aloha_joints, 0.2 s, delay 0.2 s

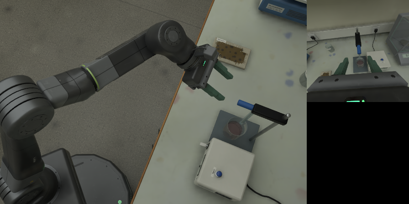R joints 74 34 65 -55 63 -98, 46 -668 1250, -59 -55 -58, -68 73 0, 59. Torso joints 471. Camera -158 -365 2005, 30 -13 -95, -39 -92 0
[1.287, 0.590, 1.142, -0.953, 1.100, -1.713, 0.54, 0.471]

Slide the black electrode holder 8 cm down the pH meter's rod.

[1.295, 0.595, 1.145, -0.965, 1.076, -1.714, 0.54, 0.471]
